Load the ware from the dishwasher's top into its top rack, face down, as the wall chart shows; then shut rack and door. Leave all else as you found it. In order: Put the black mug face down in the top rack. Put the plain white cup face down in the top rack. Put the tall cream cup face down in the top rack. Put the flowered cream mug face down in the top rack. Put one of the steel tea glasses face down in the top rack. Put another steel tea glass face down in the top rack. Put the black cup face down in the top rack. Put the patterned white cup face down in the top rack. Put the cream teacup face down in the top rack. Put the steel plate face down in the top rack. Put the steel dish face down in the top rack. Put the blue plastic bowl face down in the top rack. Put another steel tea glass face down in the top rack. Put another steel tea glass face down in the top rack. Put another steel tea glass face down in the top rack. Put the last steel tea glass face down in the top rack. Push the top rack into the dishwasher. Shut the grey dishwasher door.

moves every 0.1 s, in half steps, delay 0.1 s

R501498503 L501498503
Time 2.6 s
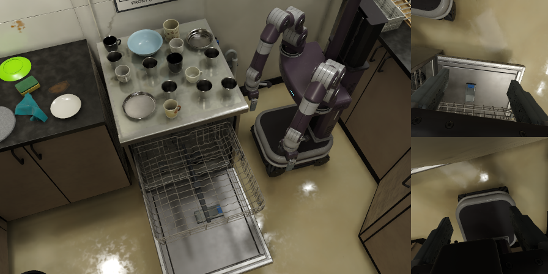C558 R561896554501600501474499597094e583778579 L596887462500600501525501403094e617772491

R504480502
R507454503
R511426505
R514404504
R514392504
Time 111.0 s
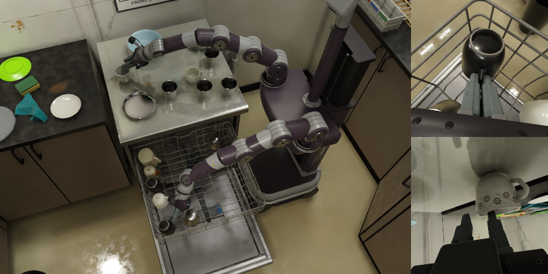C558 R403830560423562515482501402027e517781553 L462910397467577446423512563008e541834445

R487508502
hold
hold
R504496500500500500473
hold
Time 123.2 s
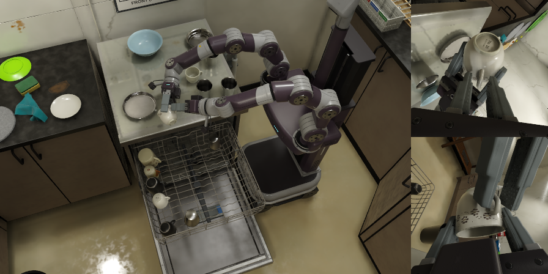C558 R460809470488520403493402481070e531774542 L470799476415542531448426457026e586758463

hold
L501498498
hold
hold
R504498502500500500520
hold
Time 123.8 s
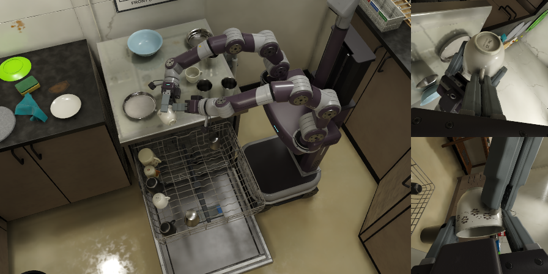C558 R460809470488520403493402481070e531774542 L470799476415542532447426457006e586758463

hold
hold
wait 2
R503496511
R507490533
R512486559502500501500
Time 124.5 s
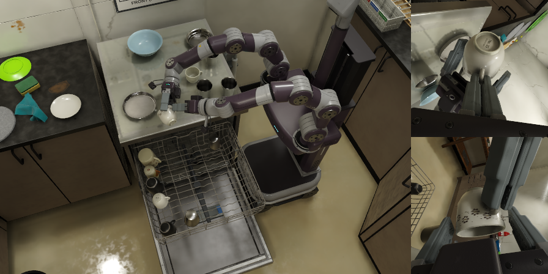C558 R460809471488520403493402481090e531774543 L470799476415542532448427457006e586758463

R515486577507498504500
R520490588516496509500 L502500488
R527496597526494514500 L498504465
R532502597533492518500 L495514443492502498500
R535510592535492519500 L493524425482504495500
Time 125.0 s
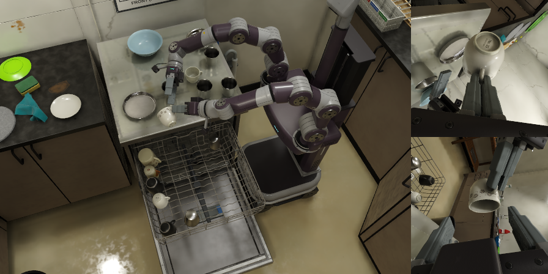C558 R464806492487529405499404471090e537767552 L469800473415542532448427457006e585759462

R536516585535494519500 L490536417473508490500
R538518582537494520500 L489548419468510487500
R539520578537492520500 L488558425465510488500
R539522578537492520500 L489564433464512487500
R539522576536492517500 L489568440464512487500
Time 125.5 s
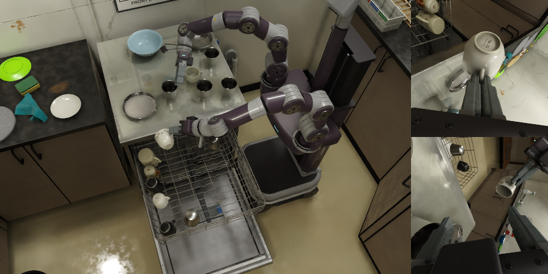C558 R473811515484554418519420443090e548759558 L466811453422557527438424480006e576762454

R538524573536492517500 L489570444465512488500
R539524571537494520500 L487574448465512488500
R538522568537494520500 L488576450464512487500
R537522566536494517500 L488578455463512489500
R535522562536494517500 L490578460465512490500
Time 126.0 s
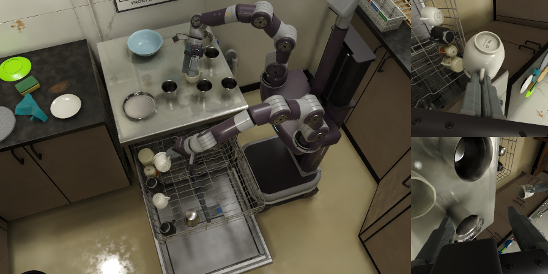C558 R482817534476574437535446423090e561754560 L463832438433573514428432512006e565770449

R533522561538492518500 L489582462463512489500
R532518558537492520500 L489582462463512489500
R527516551535494519500 L490582465465512488500
R522512544533496518500 L489582467465512488500
R516508534531496514500 L489586469463512489500
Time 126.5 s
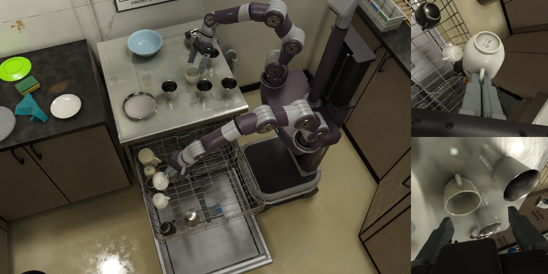C558 R490823550464585460547479414090e575752558 L460854427444583497423450540006e554782447

R510504519524496511500 L490586472463512489500
R506502510516496509500 L491590475463514489500
R503500504 L493588476465514490500
L494592478465512490500
L494594481465512490500
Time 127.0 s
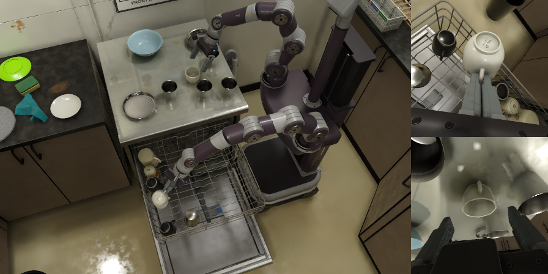C558 R492824555456586474551500414090e580749556 L457879418453585475425476562006e545800447

L500598484465514488500
L502598488465514488500
L504588493471512491500
L505568498480508496500
L505540503
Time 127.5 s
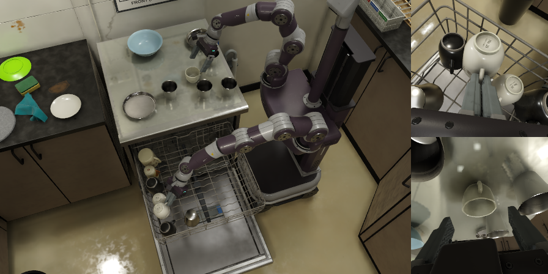C558 R492824555457586474551500414090e580749557 L457905413459580455432505573006e540826450

L504516505
L500500504499500502500
L501498503
hold
hold
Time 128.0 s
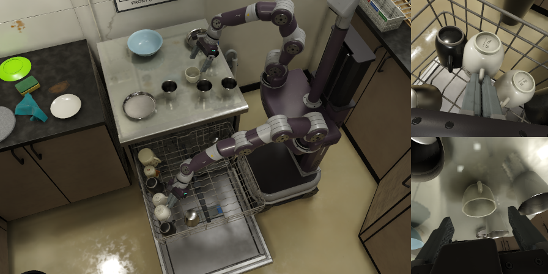C558 R492824555457586474551500414090e580749557 L457910413458578453433509573006e541832451

R493516496e484498505 L502514505501502498500
R484536491500502500500 L504530509
R479546489 L505538507501500498500
R479544489 L504532505
R482536490502500501500 L505524503
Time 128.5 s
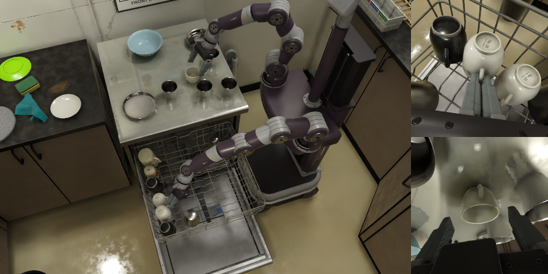C558 R489831553457587475550499413090e575749557 L458916415460579453433509574006e541836452

R486528492 L504518500
R489522492 L503508499
R492520493
R496512498500502500500
hold
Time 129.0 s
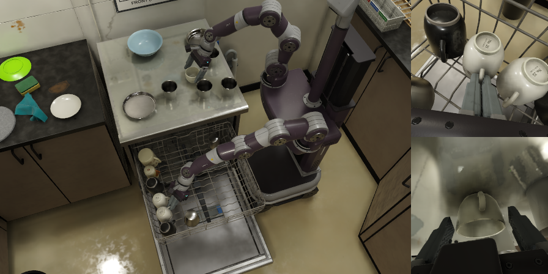C558 R484839551457587475550500413090e568752558 L458921415459579453433509574006e541841452

hold
R503496499501500503460 L502498501500500500520
R501498498500500500460
R501498498500500500460
R502500501500500500490
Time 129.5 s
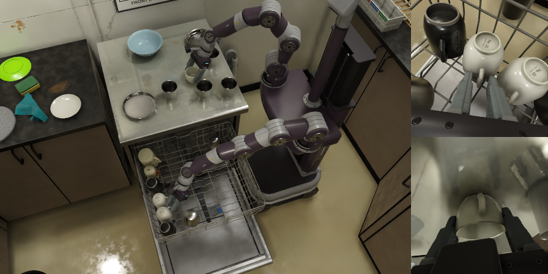C558 R484839551457587476549500413069e568752558 L458921415459579453433509574026e541841452

R503500499500500500490
R503500499500500500490 L503498499
L504496502
L510482510
R502496501 L519466519
R502478501 L526450528505502503500
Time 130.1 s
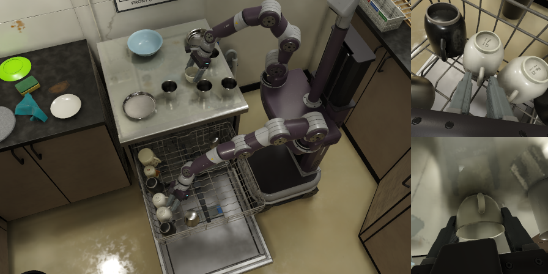C558 R484839551456587476549501413068e568752558 L459920416459579453433509574026e541839453

R501454498497500501500 L530442537512502507500
R499430488489500499500 L536434542521504511500
R497416476480500496500 L541426545530504516500
R492424457471502495500 L541426543533504518500
R484438437464502494500 L539426542533504518500
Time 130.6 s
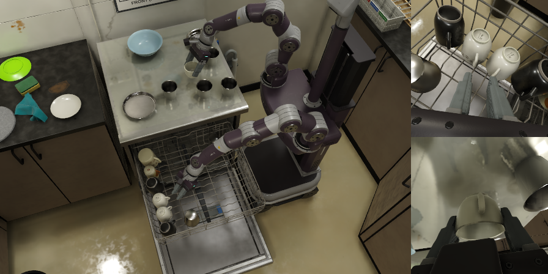C558 R484826549458586470549493413068e571749557 L467904425451580465435493576026e549815454

R478456420460502494500 L538428539534506516500
R473470411460502494500 L536430538534506516500
R474480406460502494500 L536430535533506518500
R474484402460502494500 L536430535535506519500
R473490399460504494500 L535430532535506519500
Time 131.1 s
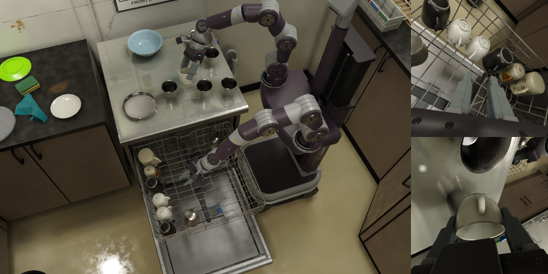C558 R478816528463574444545461419068e565750557 L476884435435576491443460572026e562792452

R471494398460504494500 L534430534535506519500
R469498397459504496500 L532428533535506519500
R470500400459504496500 L532428533536506517500
R472502405460504494500 L530430532533506518500
R472502405460504494500 L529430531535506519500
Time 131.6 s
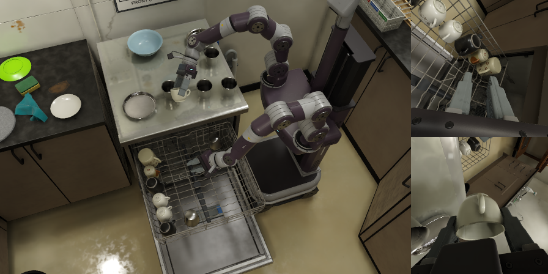C558 R470815501465552422539433437068e553755552 L485866444423562515456431557026e571777449

R472502412460504494500 L524430531535508519500
R476502419460504494500 L522430530535508519500
R479502430460504494500 L522432530535506519500
R485502444462504495500 L520432531532506520500
R490500465471504495500 L515430531534508521500
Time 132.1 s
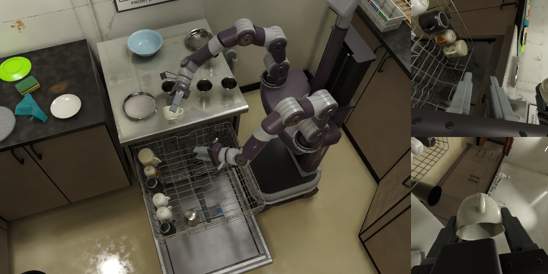C558 R463816478466525409532413464068e541766545 L491848452415540534472410534026e579771449

R495498484479504498500 L511434531534508521500
R498498495488502498500 L508436532534506521500
L502436533535506519500
L494438536534506521500
L487442536532506520500
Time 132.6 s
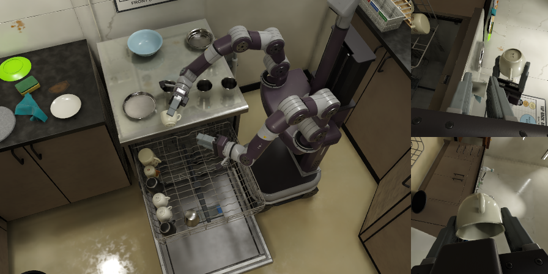C558 R462816472464511407529407478068e537771542 L493831460412512546490401507026e581769449

L477448538532506520500
L470452538531506519500
L466464534525504516500
L470476527518504512500
L482486516511502506500
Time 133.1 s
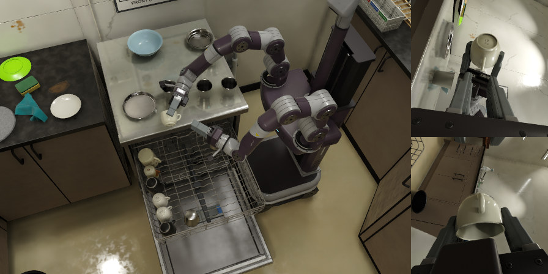C558 R462817472464511407529407478068e537771542 L486819469415484550506402480026e575773452

hold
hold
L502498501
hold
hold
hold
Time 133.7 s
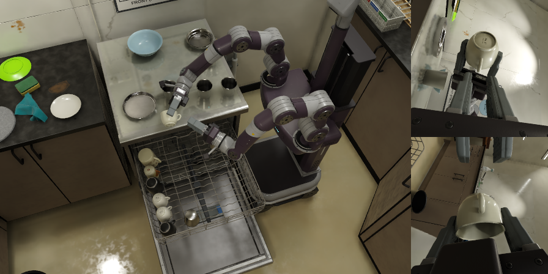C558 R462817472464511407529407478068e537771542 L483817471416480550509404475026e572775453

L500498500
hold
hold
hold
L485496508498498504500
L469494515499498506500
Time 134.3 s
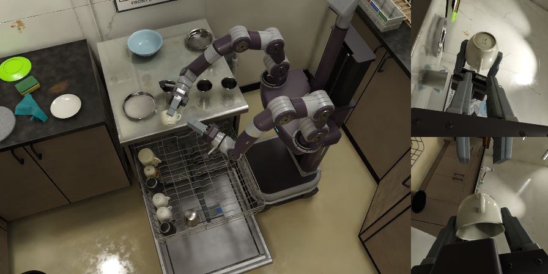C558 R462816472464511407529407478068e537771542 L483817471416480550509403475026e572775453

R502498501 L467492519
L474492515
L479490514
L482492513
L488494509
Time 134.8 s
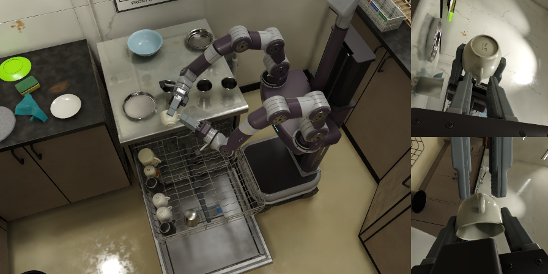C558 R462816472464511407529407478068e537771542 L475816475416478549511404476026e568777455

hold
hold
L503498499500500500474
hold
hold
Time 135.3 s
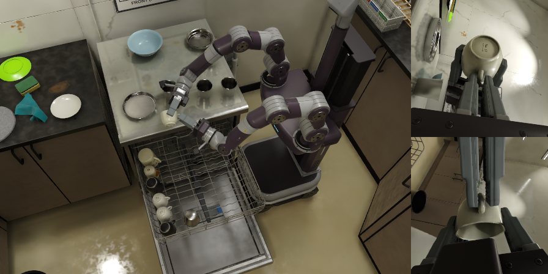C558 R462816472464511407529407478068e537771542 L473815476416478549511404476006e567777456

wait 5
L503496499
hold
hold
R502498501502500501522
hold
hold
hold
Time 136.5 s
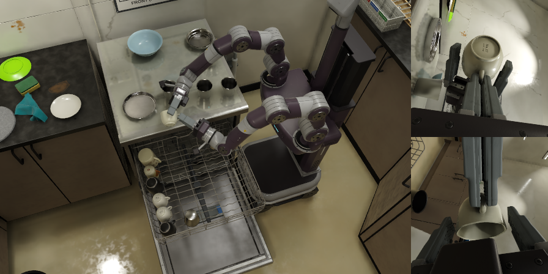C558 R462816472464511407529407478090e537771542 L473815476416478549511404476007e567777456

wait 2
R508496511
R517494532
R521492550496502500500
R522488555491504500500
R516480550485510499500 L499498490
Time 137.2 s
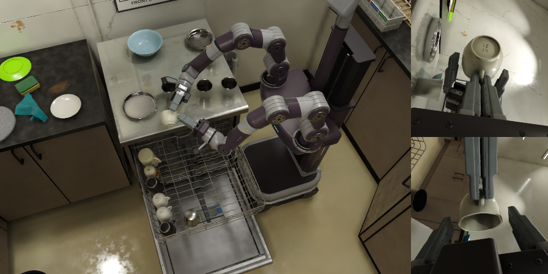C558 R464816478463510407529407479090e540769545 L473815476416478549511404476007e567777456

R509470539479516498500 L491502470
R504456530471520498460 L485508448493500501500
R503446531468522496460 L480516432480500498500
R502438533468522496460 L483524427470500497500
R501432532467524498466 L488532430464502499500
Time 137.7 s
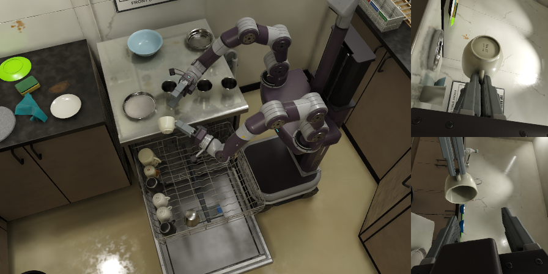C558 R466807489450492414524403495054e546765548 L470817466416482551510402482007e565780450

R501430532467524498500 L494538440464502499500
R498428533468522496500 L501544448462500498500
R497426535468522496500 L507548454462500498500
R497424535468522496500 L509552457462502498500
R498428533468522496500 L511554463462502498500
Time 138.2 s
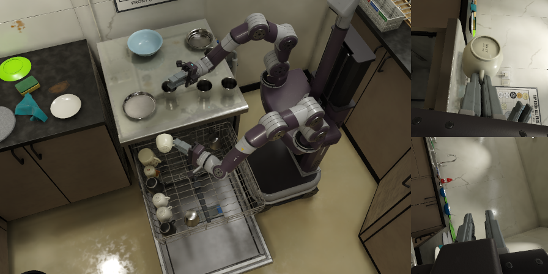C558 R465788498432472432522404518020e556760549 L469829450417502555508402516007e564783440

R496430532468522496500 L514558466462502498500
R495432534466522495500 L517558468462502498500
R495436531466522495500 L519560469462502498500
R495440531468524496500 L520562472462502498500
R495442529468524496500 L521564473462502498500
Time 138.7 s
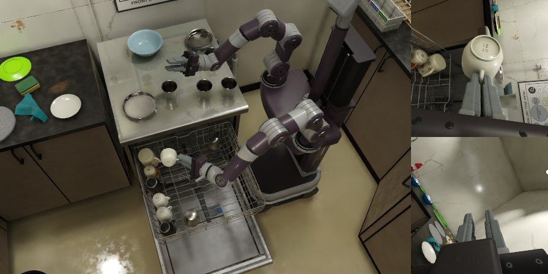C558 R463770507420459457523412541020e565756549 L472845441418523553506413548007e565786435

R494448528466522495500 L521564475462502498500
R493454526467522494500 L522566476462502500500
R493462526467522494500 L524568477462502500500
R492468523467520494500 L523566478462502498500
R493474521466520495500 L522570480462504498500
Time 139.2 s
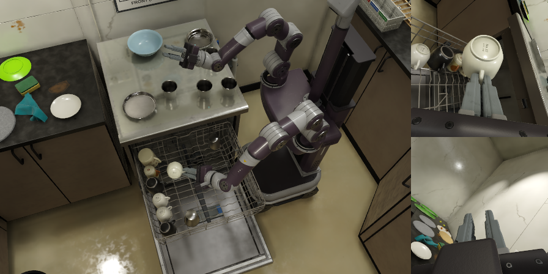C558 R461758514412455488530426560020e568753547 L478863434420542543506434575007e566790434

R492482519467522494500 L523572483462504498500
R490490518467522494500 L524572481462502500500
R491496516467520494500 L523574483462502500500
R492502514467520494500 L522578485462502498500
R493508510465520493500 L523580487462502498500
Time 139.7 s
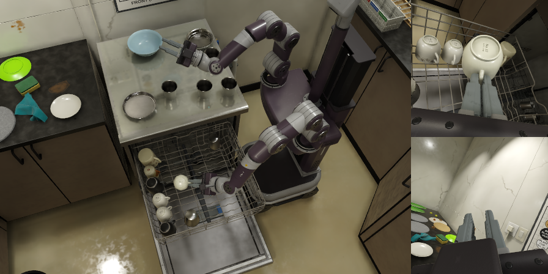C558 R458754519409461518538444574020e566753543 L484883429422556528508464593007e566797434

R493516510465520493500 L520584488463502501500
R493522508467518494500 L519588490463500501500
R493526505467518494500 L517578493470500500500
R492530502466518495500 L513560498479500500500
R492536502464518494500 L507538499488500501500
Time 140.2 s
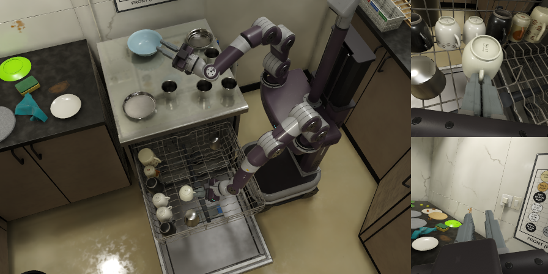C558 R455759521413477543549465580020e560755535 L488906425424564511510495599007e567812438

R493542501465518493500 L504516502
R494544499467518494500
R495548497467518494500
R493554496465518493500
R492554493465516493500
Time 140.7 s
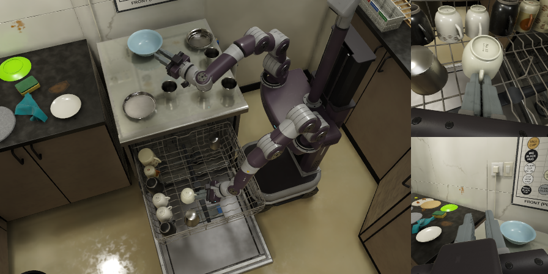C558 R453771520421500561561487578020e552761527 L489912425424565507510500600007e567816439

R494556494465516493500
R495558493465516493500
R496560491467516494500
R494562490465516493500
R494562490464516494500
